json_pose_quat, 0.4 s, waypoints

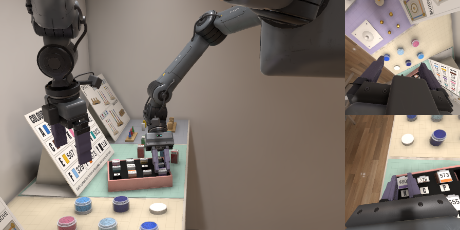R 429 -259 62, -31 58 -75, 88 48 0, 27. L 483 166 265, 5 -19 -98, 88 -46 14, 94. Base. Camera 18 846 533, 31 -92 -24, -95 -32 -1
{"right": {"position": [0.429, -0.259, 0.062], "rotation": [0.300, -0.478, -0.805, -0.181], "gripper": 0.027}, "left": {"position": [0.483, 0.166, 0.265], "rotation": [0.095, 0.855, 0.510, -0.025], "gripper": 0.094}, "base": [0.000, 0.000, 0.000]}

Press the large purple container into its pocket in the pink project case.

{"right": {"position": [0.429, -0.259, 0.061], "rotation": [0.298, -0.479, -0.806, -0.180], "gripper": 0.042}}
